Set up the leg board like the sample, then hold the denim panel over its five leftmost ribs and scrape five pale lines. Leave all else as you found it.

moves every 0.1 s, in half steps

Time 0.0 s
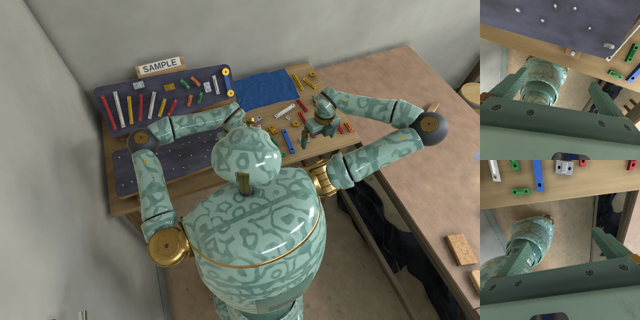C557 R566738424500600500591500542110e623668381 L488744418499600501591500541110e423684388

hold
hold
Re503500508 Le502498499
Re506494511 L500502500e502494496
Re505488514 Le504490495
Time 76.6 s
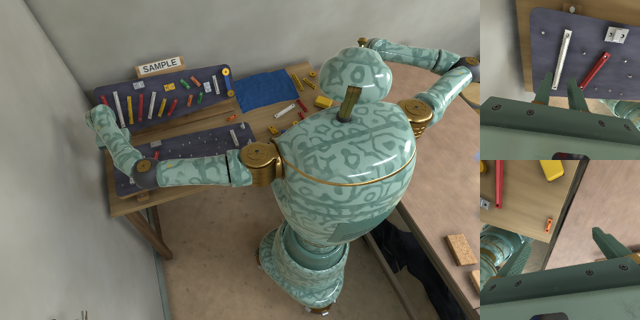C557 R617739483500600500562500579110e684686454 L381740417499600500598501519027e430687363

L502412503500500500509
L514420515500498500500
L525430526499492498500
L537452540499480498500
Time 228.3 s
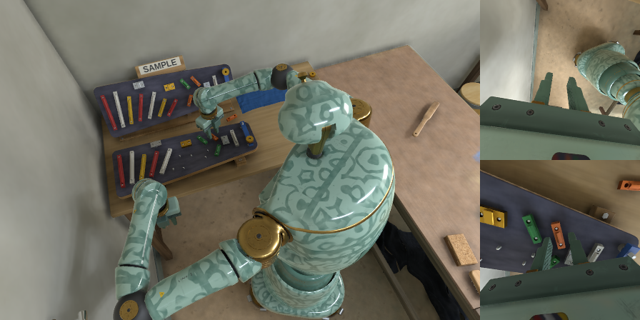C557 R464760453501600501567499574030e534696467 L434739345500600500596500529027e438684273

R540442527500502500500
R562456546
R577478560500504500500
R587494567499506498500
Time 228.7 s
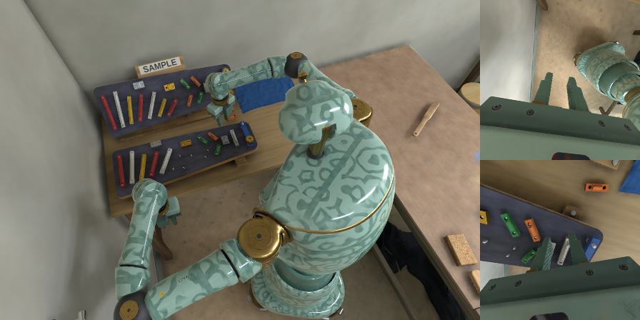C557 R478752464501600501569499573030e547691475 L435739345500600500596500529027e438684273

R591500569499506498500
R593502571500504500500
R593502571500504500500
R593500571499504498500
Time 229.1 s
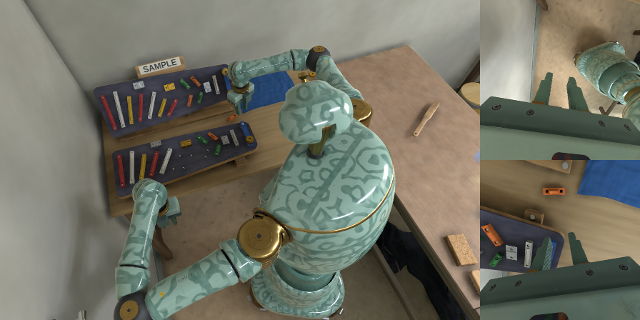C557 R495753477500600500571499570030e567691482 L435739345500600500596500529027e438684273

R591500569499504498500
R590500567500504500500
R589500569500506500500
R590500570500506500500
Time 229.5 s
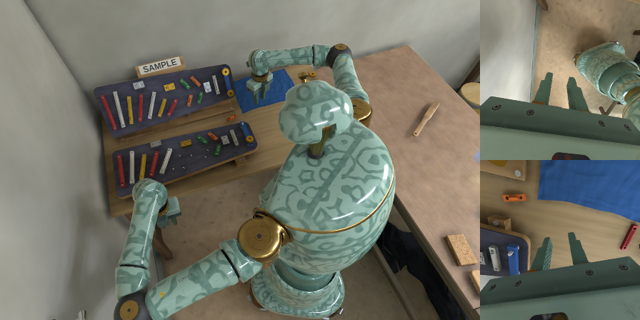C557 R517753494500600500574500568030e586690484 L435739345500600500596500529027e438684273

R590500570502504499500
R589498569502504499500
R589500569500506500500
R590500570
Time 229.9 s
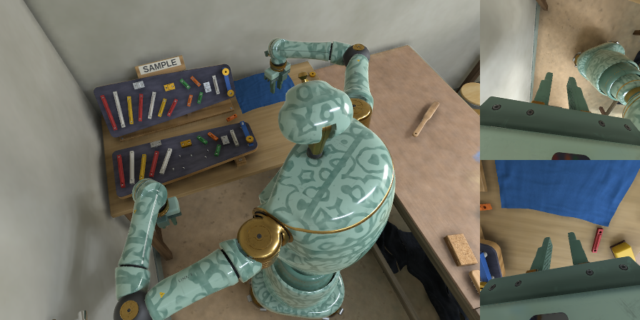C557 R534753507500600500576500565030e601690481 L435739345500600500596500529027e438684273

R590498570502504499500
R589500569502504499500
R589500569500506500500
R590500570
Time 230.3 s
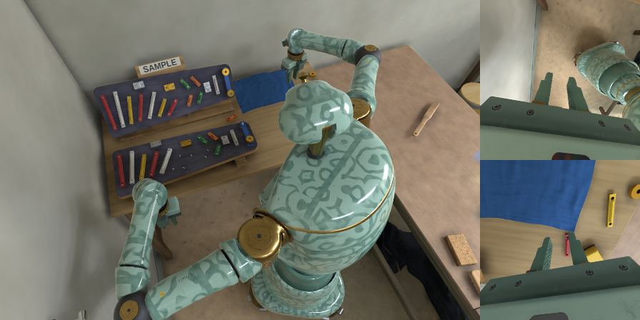C557 R556752524500600499578500562030e611689478 L435739345500600500596500529027e438684273

R590500570502504499500
R586504568503506500500
R583510565503506500500
R571530555502504499500
